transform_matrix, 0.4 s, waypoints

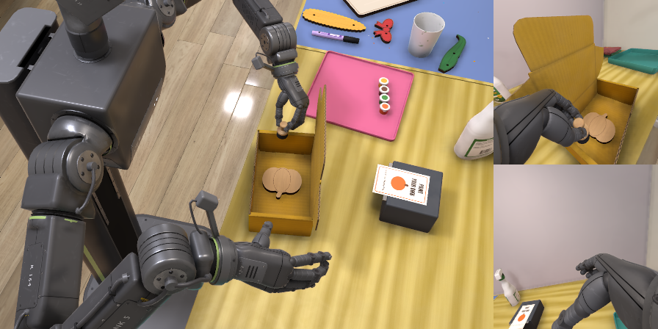R 474 -278 410, 37 74 -56, 91 -40 9, 81, tips 13 -10 103, 18 89 104, 3 90 105, -11 90 102, -24 88 86. L 393 158 137, -21 -45 -87, -91 41 1, 9, tips 13 -28 104, 17 -50 106, 3 -49 105, -11 -43 102, -24 -45 92. Base. Camera 479 -613 1091, -13 55 -82, 98 22 0
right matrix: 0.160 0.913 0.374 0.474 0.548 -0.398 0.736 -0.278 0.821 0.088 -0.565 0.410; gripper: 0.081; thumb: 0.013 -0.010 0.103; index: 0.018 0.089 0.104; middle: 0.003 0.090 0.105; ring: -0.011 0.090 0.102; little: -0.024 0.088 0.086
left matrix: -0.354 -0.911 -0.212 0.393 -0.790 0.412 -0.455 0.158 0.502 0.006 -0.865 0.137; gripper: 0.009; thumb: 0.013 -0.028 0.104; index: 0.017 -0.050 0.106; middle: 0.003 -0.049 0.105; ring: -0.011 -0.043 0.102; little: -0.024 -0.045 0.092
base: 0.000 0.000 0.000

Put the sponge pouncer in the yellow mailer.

right matrix: 0.159 0.913 0.375 0.474 0.548 -0.397 0.736 -0.279 0.822 0.088 -0.563 0.410
left matrix: -0.273 -0.950 -0.151 0.421 -0.823 0.312 -0.475 0.003 0.499 -0.005 -0.867 0.131; gripper: 0.000; thumb: 0.014 -0.040 0.101; index: 0.017 -0.042 0.103; middle: 0.003 -0.045 0.103
